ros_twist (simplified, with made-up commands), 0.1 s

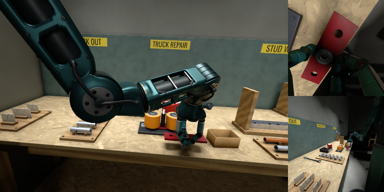R 521 111 51, 0 0 -100, -33 -94 0, 25, tips 0 -51 152, 5 3 151, -5 3 152. Base. Camera 254 -264 335, 26 92 -28, 97 -26 4

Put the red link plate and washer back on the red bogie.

twist: {linear: {x: -0.008, y: 0.032, z: 0.219}, angular: {x: 0.00, y: 0.00, z: 0.00}}
gripper: {position: 0.042}
thumb: {thumb_x: 0.000, thumb_y: 0.000, thumb_z: 0.000}
index: {index_x: 0.000, index_y: 0.000, index_z: 0.000}
middle: {middle_x: 0.000, middle_y: 0.000, middle_z: 0.000}
cmd_vel: {linear: {x: 0.000, y: 0.000}, angular: {z: 0.00}}
